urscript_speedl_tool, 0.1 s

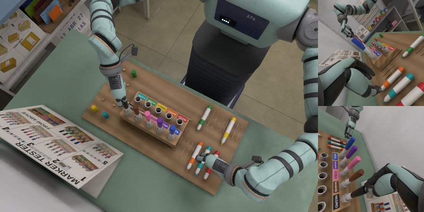R -129 702 278, 0 100 -1, 15 -1 -99, 0, tips 12 36 104, 17 43 106, 4 42 104. L 151 808 84, -15 98 9, 85 17 -49, 27, tips 12 -19 105, 17 -59 105, 3 -59 105. Base. Camera 922, -2 94 34, 100 2 0

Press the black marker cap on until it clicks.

speedl(in_tool([0.000, 0.000, 0.000, 0.00, 0.00, 0.00]), a=5) # right
rq_move(255) # right
set_thumb([0.000, 0.000, 0.000]) # right
set_index([0.000, 0.000, 0.000]) # right
set_middle([0.000, 0.000, 0.000]) # right
speedl(in_tool([-0.005, -0.001, 0.004, 0.00, 0.00, 0.00]), a=5) # left
rq_move(171) # left
set_thumb([0.000, 0.000, 0.000]) # left
set_index([0.000, 0.000, 0.000]) # left
set_middle([0.000, 0.000, 0.000]) # left
set_base([0.000, 0.000, 0.00])
